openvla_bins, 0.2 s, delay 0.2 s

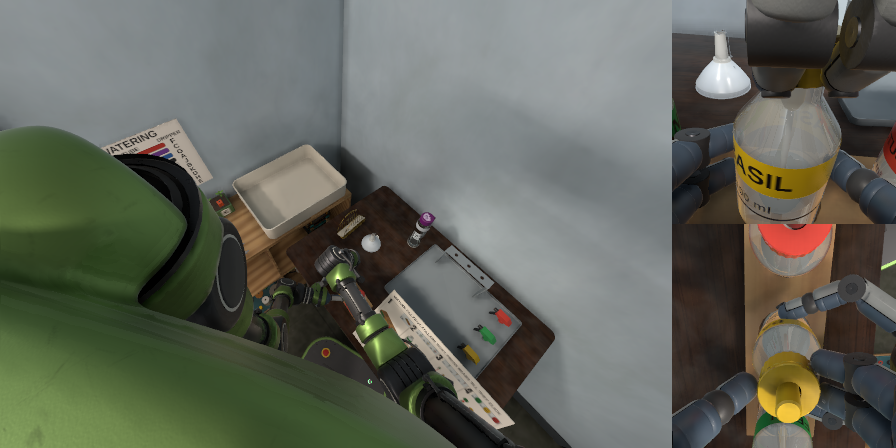R 39 190 937, -1 53 85, -76 55 -35, 32, tips 0 -25 145, 12 24 146, -12 25 146. L 32 230 996, 80 -29 52, 54 72 -44, 48, tips 0 33 145, 12 -33 146, -12 -33 146. Base. Camera 1043, 0 -52 -86

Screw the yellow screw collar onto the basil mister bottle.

128 128 128 128 128 128 29 128 133 126 128 124 127 128 121 126 128 128 128 128 128 128 68 128 128 128 128 128 128 128 128 128 128 128 128
